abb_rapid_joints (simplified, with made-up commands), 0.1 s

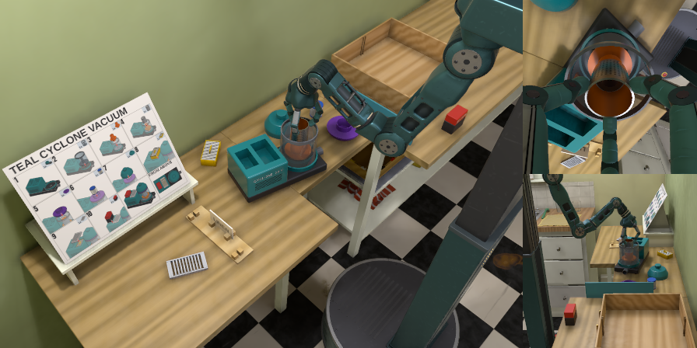R joints -16 13 115 -14 -90 -162, 476 90 1045, 0 1 -100, -99 11 0, 53, tips 0 -35 152, 30 17 152, -30 17 152. Torso joints 833. Base. Camera -229 982 2096, 46 -47 -75, -71 -70 0
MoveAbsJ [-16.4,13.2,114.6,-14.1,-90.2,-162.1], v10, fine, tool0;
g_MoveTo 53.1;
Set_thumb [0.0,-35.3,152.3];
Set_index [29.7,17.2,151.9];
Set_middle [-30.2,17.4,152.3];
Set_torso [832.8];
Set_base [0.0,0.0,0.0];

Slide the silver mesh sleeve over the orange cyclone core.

MoveAbsJ [-16.5,11.9,112.7,-14.1,-87.1,-161.3], v100, fine, tool0;
g_MoveTo 38.5;
Set_thumb [0.0,-27.5,150.1];
Set_index [19.5,11.6,148.4];
Set_middle [-19.3,11.1,149.0];
Set_base [-0.1,0.0,0.0];
